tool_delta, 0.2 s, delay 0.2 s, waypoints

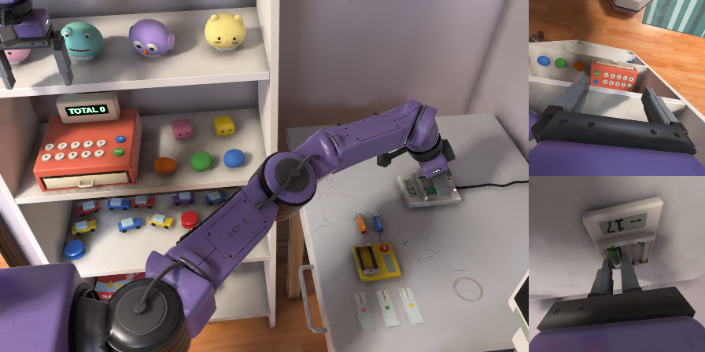R 382 785 756, 47 88 5, -11 0 99, 19. L -417 508 766, 0 100 0, -99 0 -11, 94. Camera 1586, -1 71 71, 100 1 0

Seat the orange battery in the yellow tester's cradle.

R506494456491507481499 L500501500
